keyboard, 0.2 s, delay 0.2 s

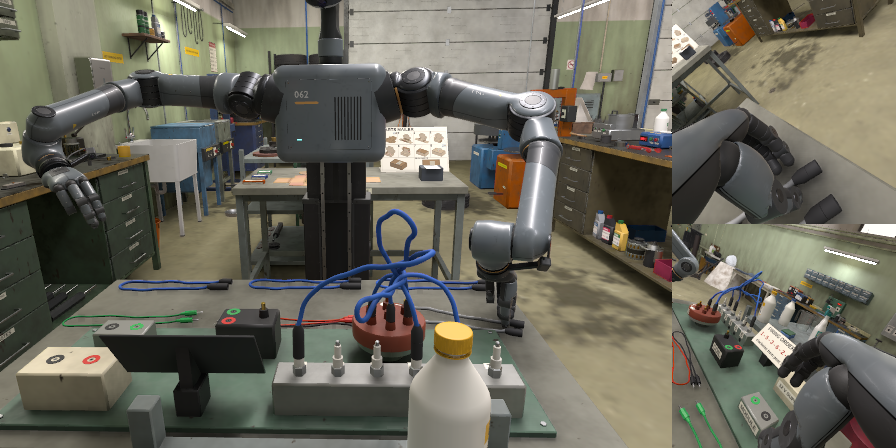R -508 243 899, 40 91 -14, 52 -35 -78, 60, tips 17 9 123, 27 85 124, 6 85 124, -13 40 67. L 351 453 850, 8 100 -6, -40 -2 -92, 24, tips 17 -27 123, 25 -67 125, 6 -67 124, -13 -40 67. Base. Camera 473, 0 28 96, 100 1 0

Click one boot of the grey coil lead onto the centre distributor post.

R> x1 L> d3 f1 s1 x1
